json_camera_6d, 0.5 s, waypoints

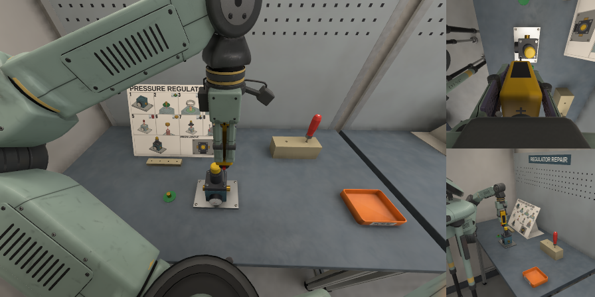R 4 -2 357, 0 74 67, 3 -67 74, 41. Base. Camera 484, 0 -74 -67
{"arm": {"position": [0.004, -0.002, 0.357], "rotation": [-0.999, -0.023, 0.022, 0.032, -0.671, 0.740], "gripper": 0.041}, "base": [0.000, 0.000, 0.000]}

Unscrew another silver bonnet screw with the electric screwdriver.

{"arm": {"position": [0.004, 0.002, 0.361], "rotation": [-0.999, -0.021, 0.024, 0.032, -0.670, 0.741], "gripper": 0.032}, "base": [0.000, 0.000, 0.000]}
